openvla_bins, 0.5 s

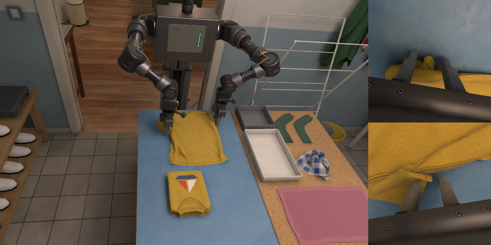R -98 42 1456, -11 72 68, 11 69 -71, 33. L 203 -16 1578, -11 72 69, 12 69 -71, 45. Base. Camera 1889, 11 -72 -68

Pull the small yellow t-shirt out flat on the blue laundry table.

128 129 129 128 128 128 77 128 129 129 128 128 128 105 128 128 128
